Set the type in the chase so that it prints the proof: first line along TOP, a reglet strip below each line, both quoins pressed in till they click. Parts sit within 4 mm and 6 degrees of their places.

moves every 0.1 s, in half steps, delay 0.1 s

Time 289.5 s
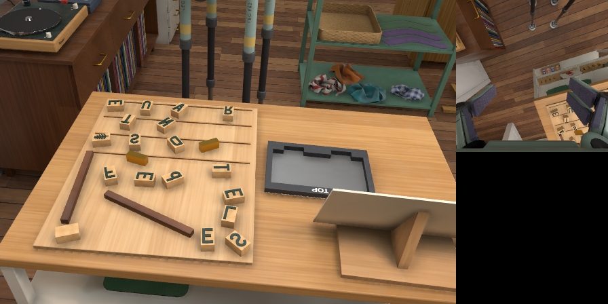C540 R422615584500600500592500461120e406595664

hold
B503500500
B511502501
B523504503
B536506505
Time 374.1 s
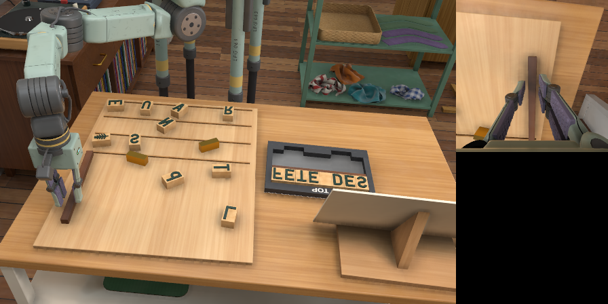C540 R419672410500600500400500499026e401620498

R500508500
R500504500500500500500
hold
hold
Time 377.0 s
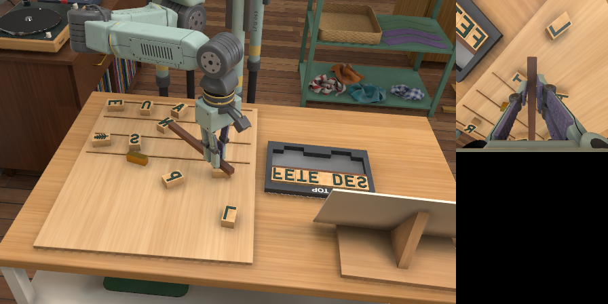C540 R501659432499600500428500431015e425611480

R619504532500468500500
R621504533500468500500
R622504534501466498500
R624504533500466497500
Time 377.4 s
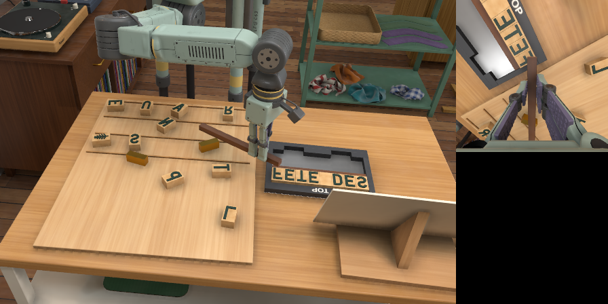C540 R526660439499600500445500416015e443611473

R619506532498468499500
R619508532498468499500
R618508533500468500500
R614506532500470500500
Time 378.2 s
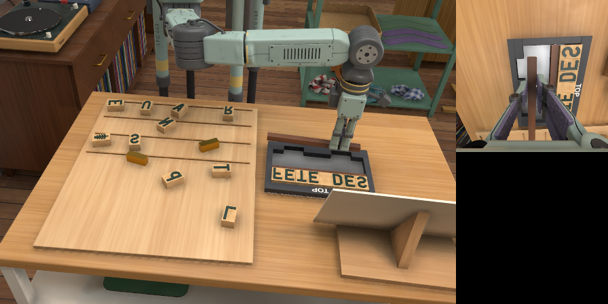C540 R572663452499600500486500401015e485613470

R507524501
R500518500
R497510500
hold
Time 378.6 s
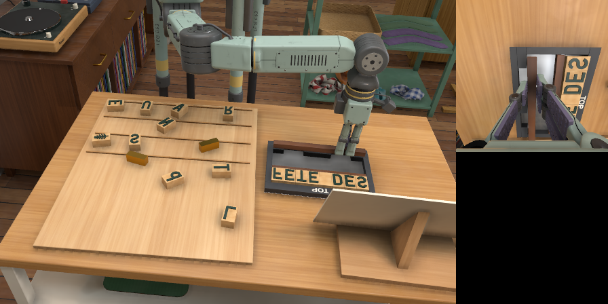C540 R575668453500600500489500401015e487615470

R500502500
hold
hold
R500508500500500503500
R503514500501500506500
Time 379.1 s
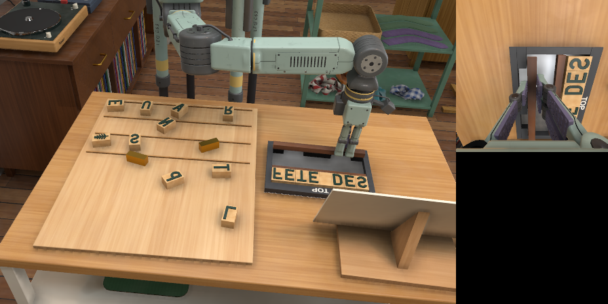C540 R575668453500600500489500401015e487616469

R503520500
R500520500500500503500
R503514500
R506506499
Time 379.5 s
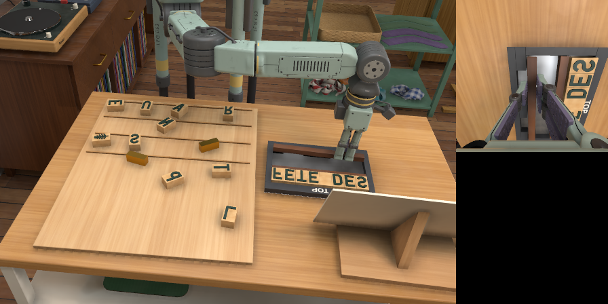C540 R576672453497600500489500401015e489617470

R503506500500500497500
R500508500499500494500
R499512502499500494500
R499512502
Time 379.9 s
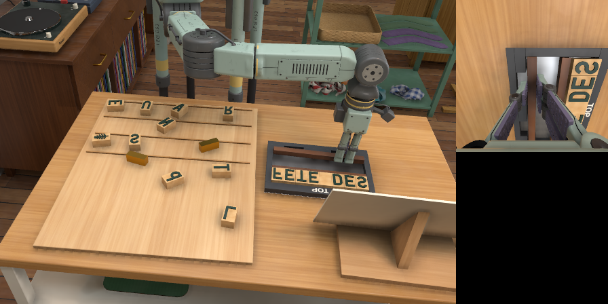C540 R576674453499600500489500401015e488618469

R499510504
R501506506500502500500
R501502506
R500502503
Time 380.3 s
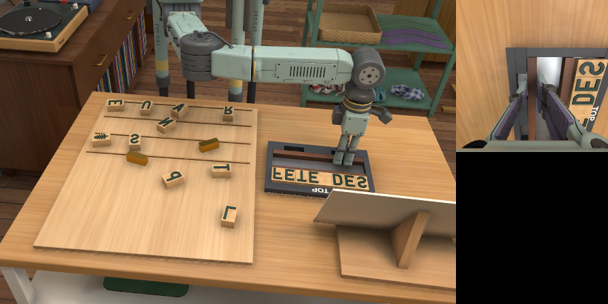C540 R576676454500600500488500401015e487619469

hold
hold
R500502503502502501510
R500502503502502501505
hold
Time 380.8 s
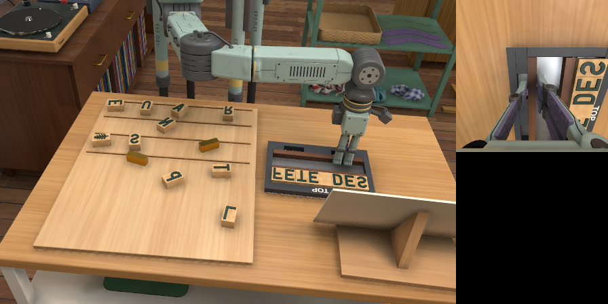C540 R576676454500600500488500401018e487619469

R500500500500500500500
R500488500
R500468500
R493452496500496500506
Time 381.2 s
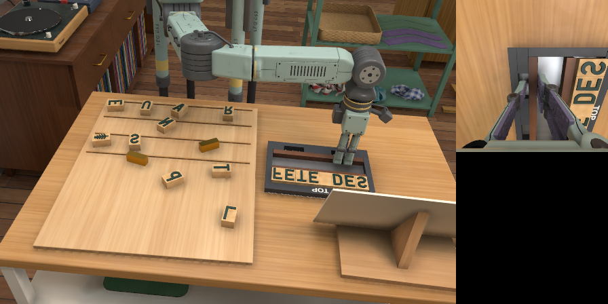C540 R576674454500600500488500401021e487619469

R477446494500486500500
R451456488500470500511
R423470483500454500500
R400484479500440500506e407506490
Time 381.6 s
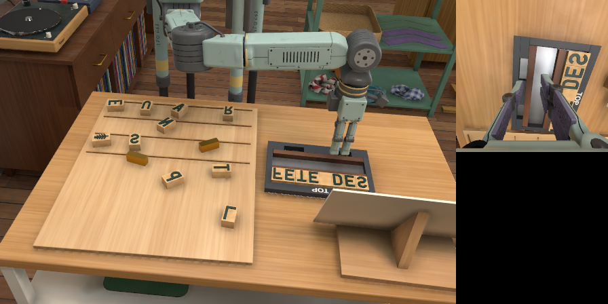C540 R569664453500600500503500400032e483614469

R387490476501430498500
R378492474502426501508
R378492474502426501500
R378494474502424501508
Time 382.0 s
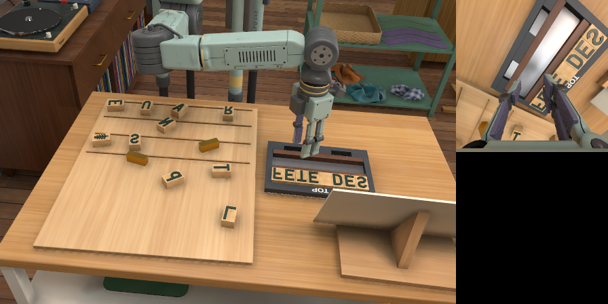C540 R546662447500600499550499413044e461615468

R377498473502424501500e395490527
R378498474502426501508e404488532
R378498474502426501500
R378498474502426501500e409498541
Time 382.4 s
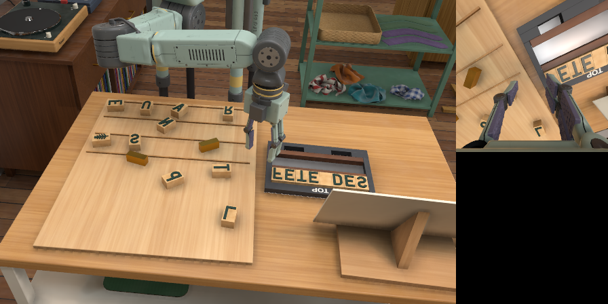C540 R520661442501600500588499452055e439615473

R375496475502424501500e415488546
R379494477500424500500e422494547
R378496474500424500500e427492551
R385500475500428500500e439488548
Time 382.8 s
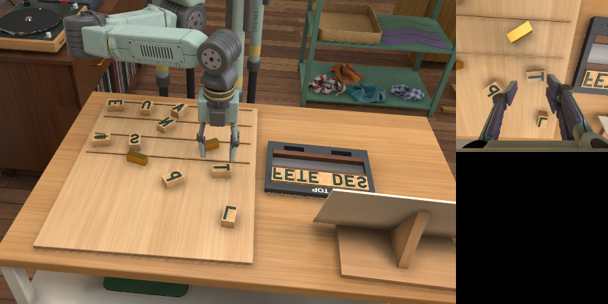C540 R495660437501600500600499504055e420615482

R391500477499432502500e446502543
R413500483499446502500
R436500486500460503500
R464506491502476501500
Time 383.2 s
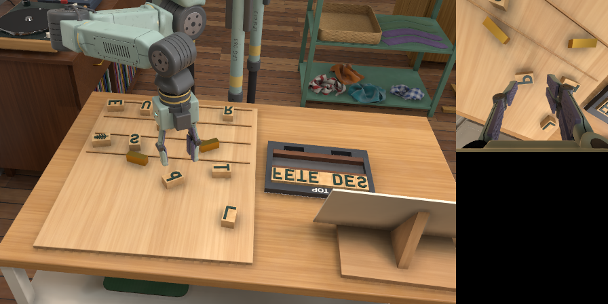C540 R474660432501600500589500546055e408616491

R485514496
R497518500
R502516501
hold
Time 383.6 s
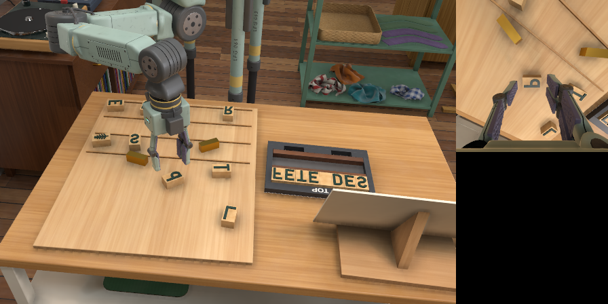C540 R471663432500600500585500553055e407618493

R501504498
hold
hold
hold
R500514500
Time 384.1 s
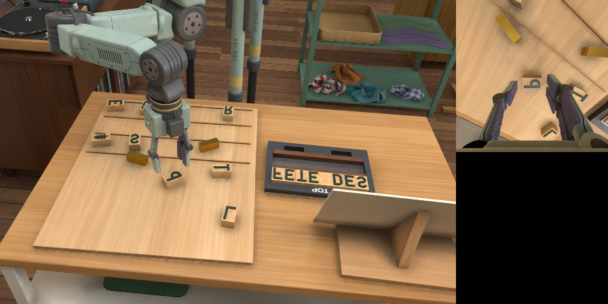C540 R471664431500600500585500552055e407618492

R500528500
R500534500
R500528500
R500520500
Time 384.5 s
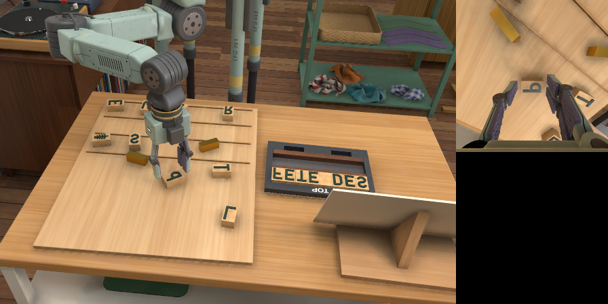C540 R471669431500600501585500552055e406621492

R500514500500500500485
R500508500
hold
hold
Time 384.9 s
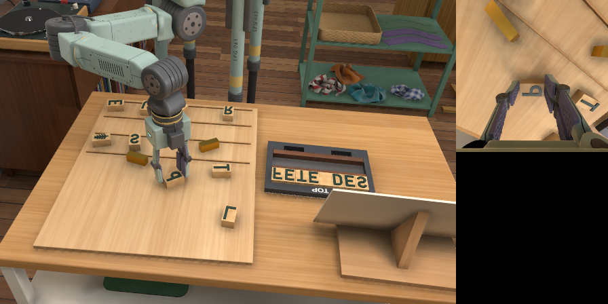C540 R471672431500600500585500552045e406622492

hold
hold
R500496500500500500493
R500480500500500500504
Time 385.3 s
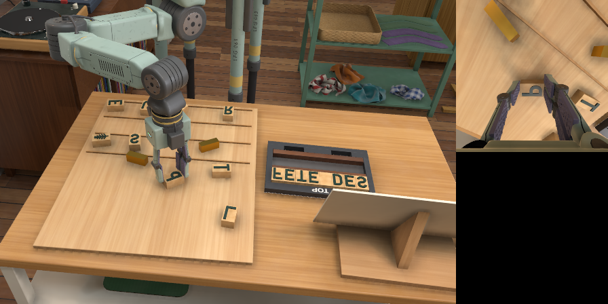C540 R471672431500600500585500552044e406622492

R503462500500502500500
R515454504500512500500
R530458507502526501500
R554470513503550500500
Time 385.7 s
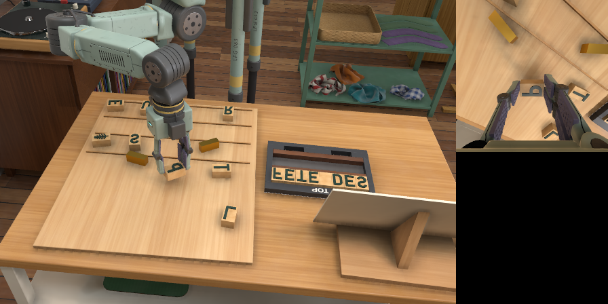C540 R473664432500600500588500547044e407619492

R576484519504572501500
R590492523506586502500
R598494526506592502500
R600494526506596502500
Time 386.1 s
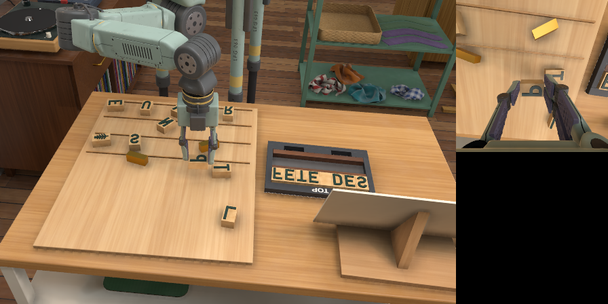C540 R489661436500600504600501496044e415613487

R603496526507598504500
R603498526506598505500
R602502527505598507500
R602504527505598507500
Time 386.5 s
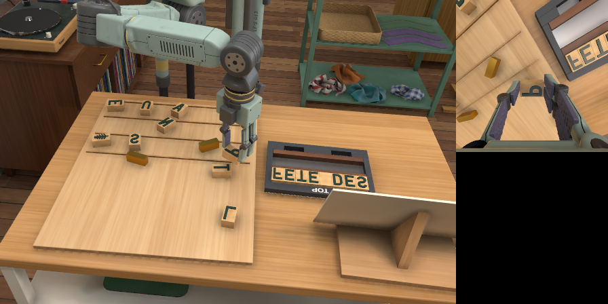C540 R511660442500600508573506432044e429606480

R600506526506596508500e576488474
R595506524506590508500e573504475
R586508522506582508500
R561506517503560505500
